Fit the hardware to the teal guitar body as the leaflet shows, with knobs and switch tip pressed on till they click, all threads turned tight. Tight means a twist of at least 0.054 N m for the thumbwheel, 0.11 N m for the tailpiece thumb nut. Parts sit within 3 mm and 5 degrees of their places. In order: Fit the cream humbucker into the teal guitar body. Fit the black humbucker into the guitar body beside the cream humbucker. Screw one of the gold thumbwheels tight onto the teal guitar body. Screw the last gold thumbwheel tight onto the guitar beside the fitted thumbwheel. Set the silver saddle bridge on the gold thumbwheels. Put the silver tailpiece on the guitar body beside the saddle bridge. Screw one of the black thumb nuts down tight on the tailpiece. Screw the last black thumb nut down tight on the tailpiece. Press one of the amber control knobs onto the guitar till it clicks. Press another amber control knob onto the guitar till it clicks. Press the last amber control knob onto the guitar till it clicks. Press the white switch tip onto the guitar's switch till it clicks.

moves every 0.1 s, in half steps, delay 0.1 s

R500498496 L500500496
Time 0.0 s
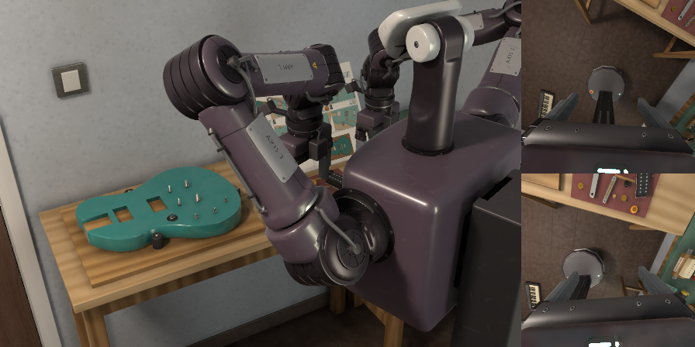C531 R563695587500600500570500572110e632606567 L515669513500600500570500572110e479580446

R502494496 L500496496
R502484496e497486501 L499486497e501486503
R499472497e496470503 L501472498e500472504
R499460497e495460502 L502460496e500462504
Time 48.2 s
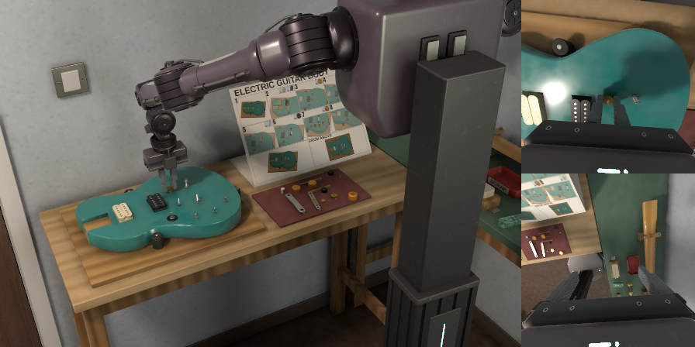C531 R622658667500600500593500537110e677569620 L428739625500600500589500545018e452635564

L503502497500548500500
L503502497500596500500
L503502497500612500500
L503502497500614500500
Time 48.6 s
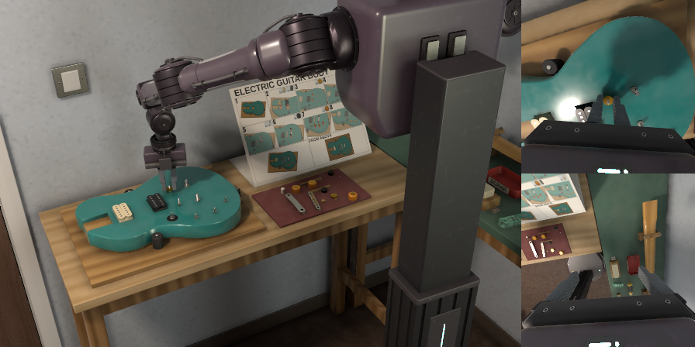C531 R622658667500600500593500537110e677569620 L428739625500600500600500490018e451633565

L503502497500614500500e498482518
L503502497500612500500
L503502497500614500500
L503502497500614500500
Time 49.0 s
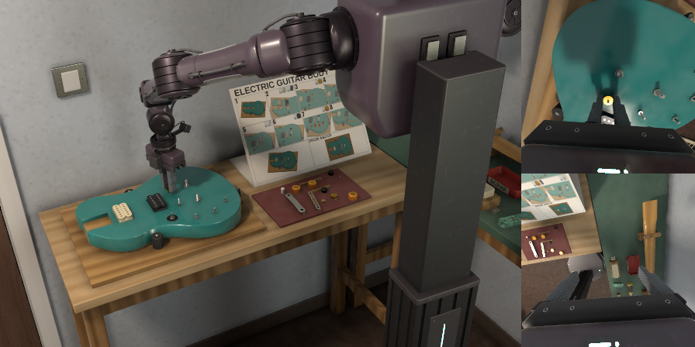C531 R622658667500600500593500537110e677569620 L428739625500600500567500425018e450629566

L503502497500614500500
L503502497500614500500
L503502497500614500500e503480520
L503504497500614500500
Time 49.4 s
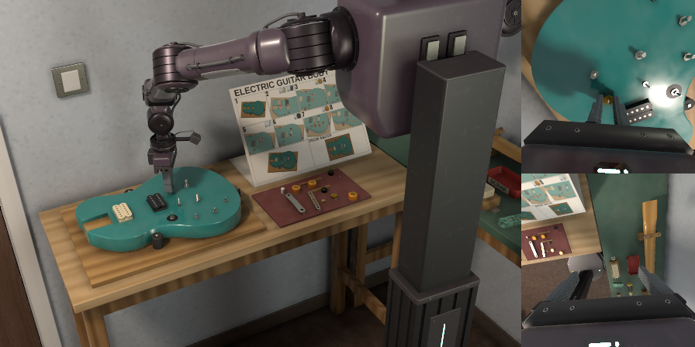C531 R622658667500600500593500537110e677569620 L428739625500600500476500403018e450624569

L503504497500614500500
L503502497500614500500
L503502497500614500500
L503502497500614500500e504496513
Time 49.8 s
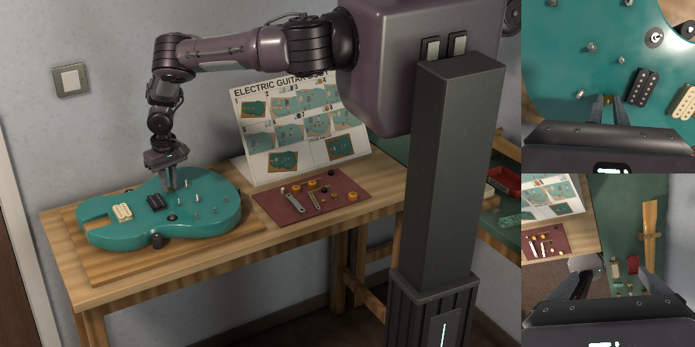C531 R622658667500600500593500537110e677569620 L428739625500600500416500445018e450621571

L503502497500614500500
L503502497500614500500e504504504
L503502497500614500500e503510503
L503502497500614500500e503508503
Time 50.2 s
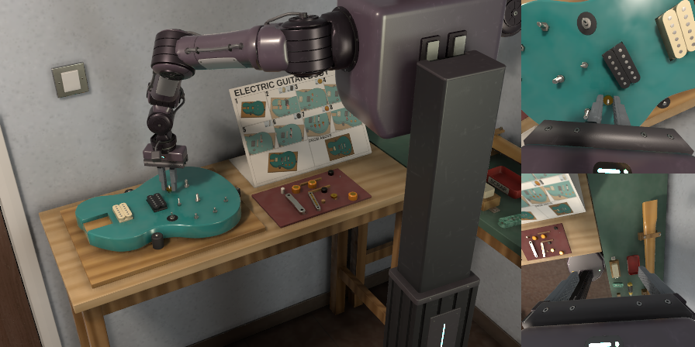C531 R622658667500600500593500537110e677569620 L428739625500600500408500538018e450620572

L503504497500614500500
L503502497500606500500
L503502497500566500500
hold
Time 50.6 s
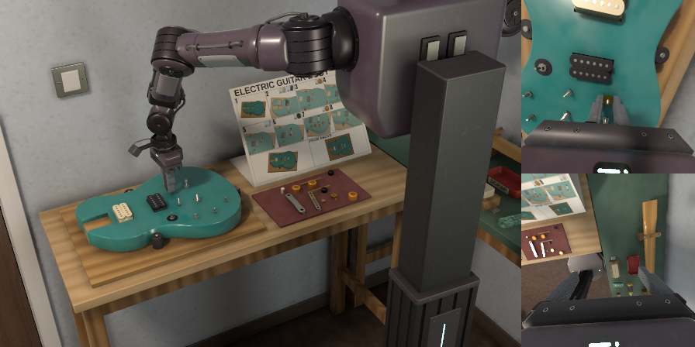C531 R622658667500600500593500537110e677569620 L428739625500600500454500589018e450618573

L503502497500504500500
hold
L501498499
hold
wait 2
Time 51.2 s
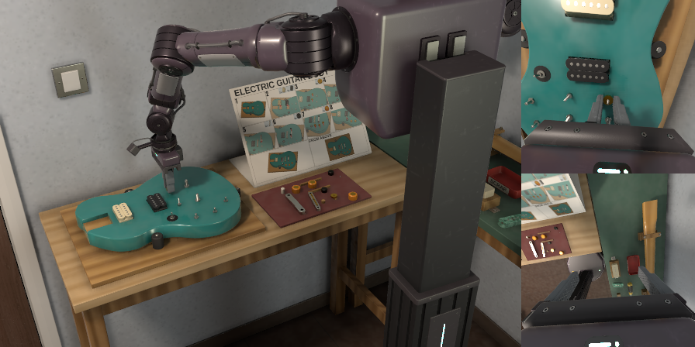C531 R622658667500600500593500537110e677569620 L428739625500600500456500590018e450618573

L501498499500500500510
L501498499500500500509
hold
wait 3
L501498496500496500500
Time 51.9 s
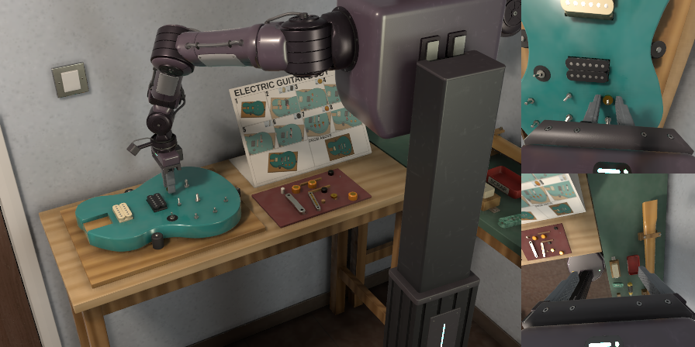C531 R622658667500600500593500537110e677569620 L428739626500600500456500590027e451618574

L501500496500462500500
L503504497500416500500
L501502496500392500500
L500500497500388500500
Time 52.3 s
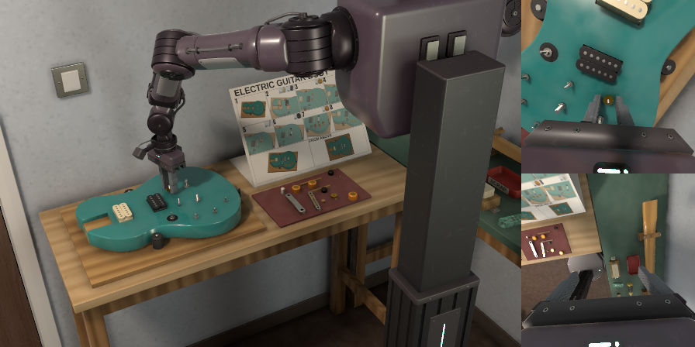C531 R622658667500600500593500537110e677569620 L428739625500600500417500555027e450621572

L500498497500388500500
L503498497500386500500
L503498497501386501500
L500498497501386501500
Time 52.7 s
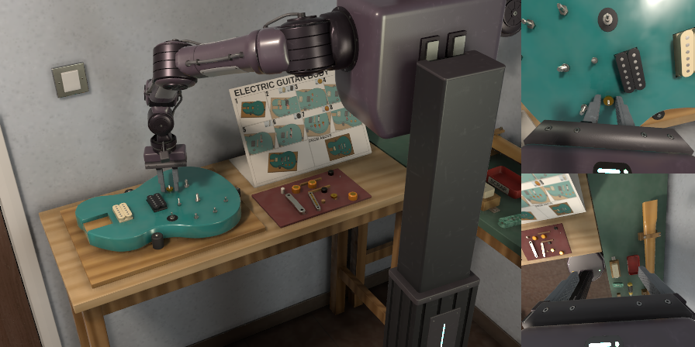C531 R622658667500600500593500537110e677569620 L428739625500600500404500472027e450626568

L500498497500388500500
L503500497500388500500
L503500500500386500500
L501498499501386499500
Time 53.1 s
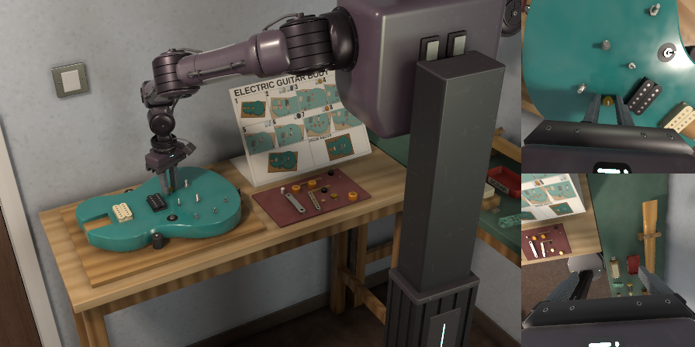C531 R622658667500600500593500537110e677569620 L428739625500600500459500409027e451630566

L503498497501388499500
L500498497500388500500
L501498499500386500500e506512506
L503498497500386500500
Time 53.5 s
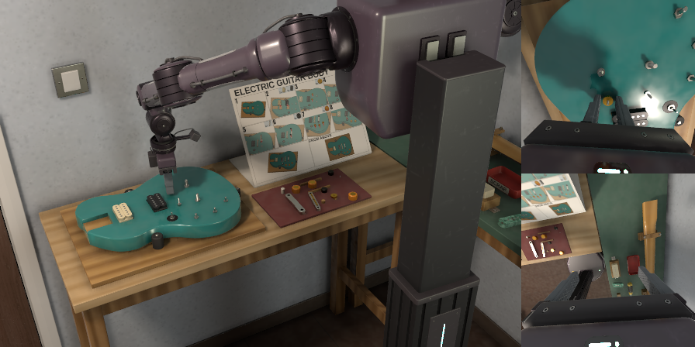C531 R622658667500600500593500537110e677569620 L428739625500600500533500406027e451633564

L501498499500386500500
L503500497500388500500
L503500497500388500500
L500498497500386500500
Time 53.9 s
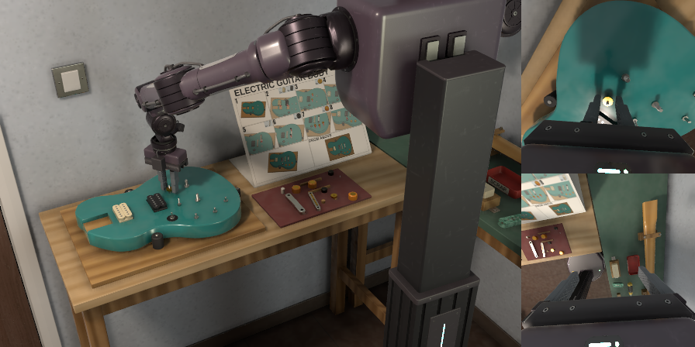C531 R622658667500600500593500537110e677569620 L428739625500600500593500464027e452636563

L501498499500386500500
L503498497500390500474
L501498499500426500500
L501498499501472499500
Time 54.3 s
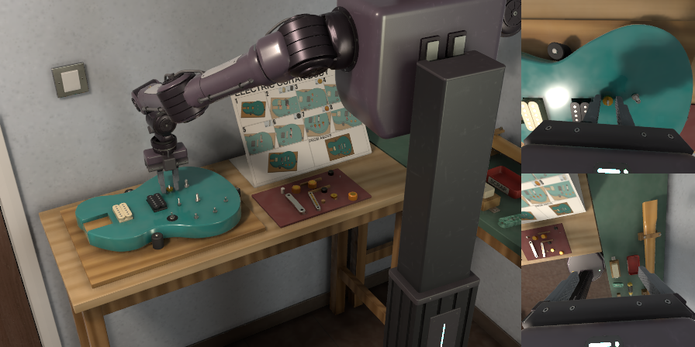C531 R622658667500600500593500537110e677569620 L428739625500600500588500547027e454641562

hold
L503498497500500500500
hold
L503498497500504500500
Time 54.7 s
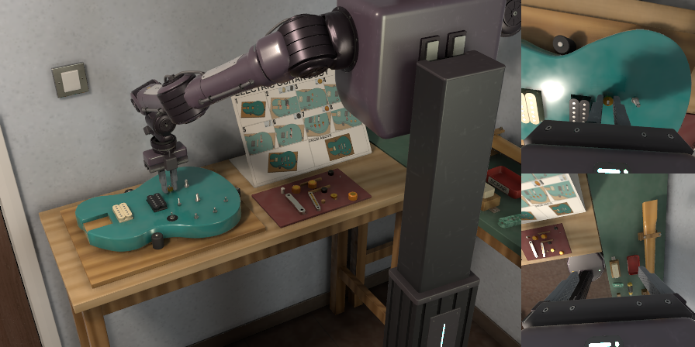C531 R622658667500600500593500537110e677569620 L428739625500600500587500549018e454641562

L503498497500540500500
L503498497500584500500
L503498497500608500500
L503498497500612500500e496480516
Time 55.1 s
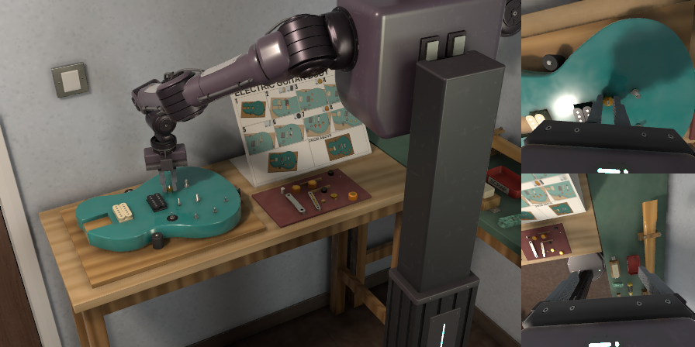C531 R622658667500600500593500537110e677569620 L428739625500600500600500498018e453639562

L503498497500614500500
L503498497500614500500
L503498497500614500500
L503498497500614500500
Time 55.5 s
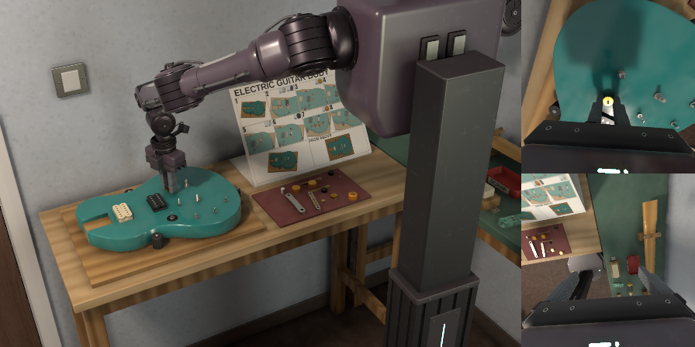C531 R622658667500600500593500537110e677569620 L428740625500600500571500430018e452635564

L503498497500612500500
L503498497500612500500
L503498497500614500500
L503498497500614500500
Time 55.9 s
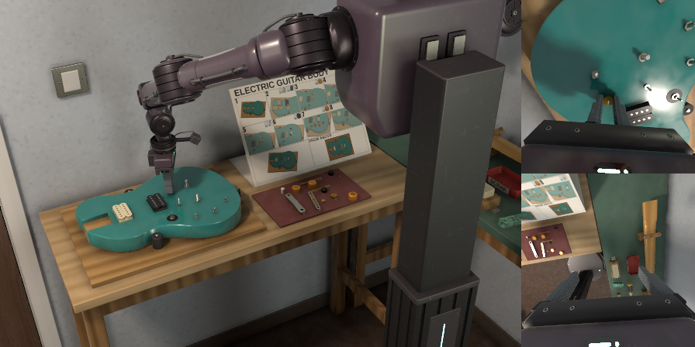C531 R622658667500600500593500537110e677569620 L428740625500600500493500400018e451632565

L503498497501614501500
L503498497501614501500e497478520
L503498497500614500500
L503498497499614501500
